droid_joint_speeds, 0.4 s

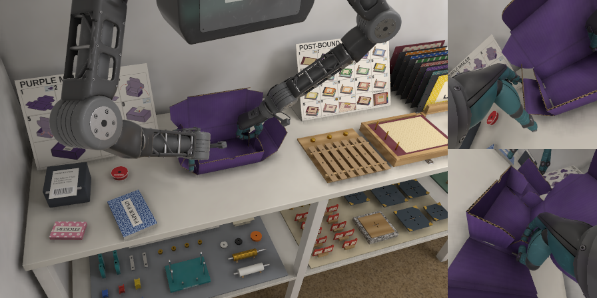R joints -20 48 -60 100 -36 -14 30, 134 -157 33, 21 -7 -98, 35 94 1, 0, tips 17 35 106, 20 48 107, 6 46 61, -10 44 55. L joints -43 29 -52 101 -89 -52 108, 92 101 94, 26 -2 -96, -96 5 -26, 96, tips 15 13 123, 21 -104 125, 4 -107 126, -13 -107 121. Torso joints 764. Base. Camera -752 426 908, 66 -36 -66, -46 -89 3

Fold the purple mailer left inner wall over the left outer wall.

[-0.01, -0.03, 0.02, -0.04, -0.02, 0.02, 0.00, 1.00, 0.000, -0.003, 0.000, 0.000, 0.002, 0.002, 0.000, 0.000, 0.000, 0.000, 0.000, 0.000, 0.07, -0.23, -0.11, -0.23, -0.19, -0.13, 0.08, 0.00, 0.000, 0.000, 0.000, 0.000, -0.004, -0.002, 0.000, 0.000, 0.000, 0.000, 0.000, 0.000, -0.001, 0.000, 0.000, 0.000]
